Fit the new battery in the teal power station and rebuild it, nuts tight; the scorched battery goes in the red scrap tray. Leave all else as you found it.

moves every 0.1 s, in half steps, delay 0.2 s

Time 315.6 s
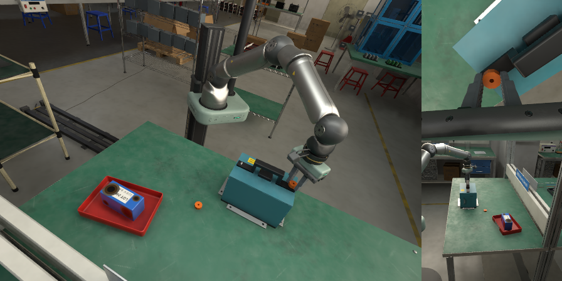C539 R589624352500600500470500595025e570543437

R500502498500608500500
R500502498500608500500
R500502500500608500500
R500502500500604500500
R500502500502586500500
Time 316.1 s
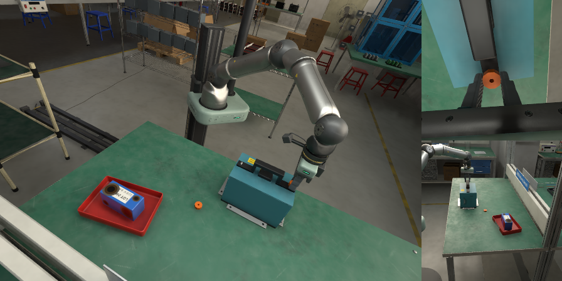C539 R589624352500600500568500574025e575546439

R500502500500560500511
R500502500500532500500
hold
hold
hold
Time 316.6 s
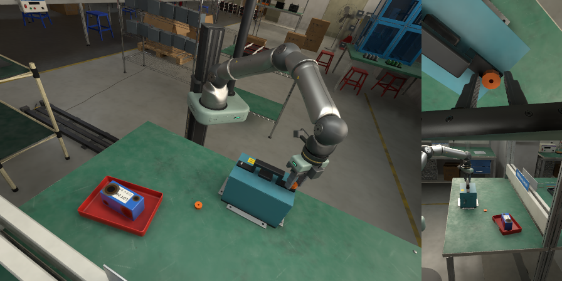C539 R589624352500600500594500533036e578548440

hold
R500500500500478500500
R500500500500450500500e498498500
R500500500500422500500
R500500500500402500500
R498498500500394500500
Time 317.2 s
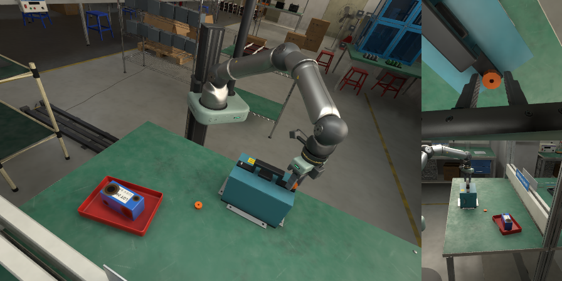C539 R589624352500600500576500565036e577547439

R500498500500392500500
R500500500500392500500
R500500500500392500500
R500500500500392500500
R500500500500392500500
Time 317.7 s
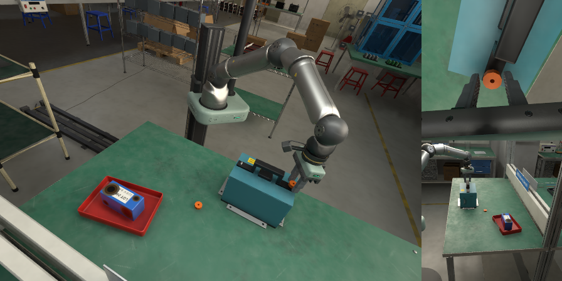C539 R589624352500600500483500599036e571544437

R500500500500392500500
R500500500500392500500
R500500500500392500500
R500500500500392500500
R500500500500392500500
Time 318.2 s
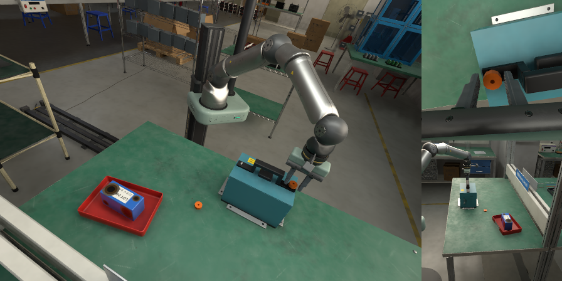C539 R589624352500600500410500544036e565542436

R500500500502392500500
R500498500502392500500
R500500500500392500500
R500500500500394500500
R500500500500394500500
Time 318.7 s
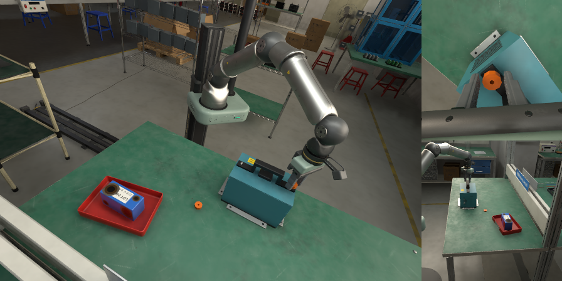C539 R589624351500600500423500436036e557540433

R500500500500392500500
R500500500500392500500
R500500500500392500500e483502492
R500500500500392500500
R500500500500392500500
